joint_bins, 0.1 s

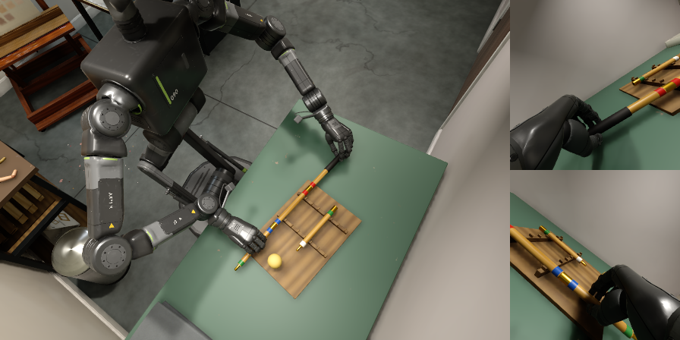R joints 38 59 -94 114 -29 -65 113, 403 -262 818, 41 -2 -91, 90 -12 41, 11, tips 13 32 124, 22 59 126, 4 57 125, -13 54 121, -27 54 109. L joints 32 40 -61 80 24 -3 38, 542 143 818, 36 -39 -85, -79 35 -50, 14, tips 12 -33 123, 22 -63 127, 3 -62 126, -11 -48 117, -28 -55 110. Torso joints 377. Base. Camera 607 -461 1860, -28 37 -89, 90 42 -11

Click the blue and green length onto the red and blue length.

128 127 128 128 129 127 127 0 128 128 128 128 128 128 128 128 128 128 128 128 128 128 128 128 128 128 128 128 128 128 0 128 128 128 128 128 128 128 128 128 128 128 128 128 128 128 128 128 128 128
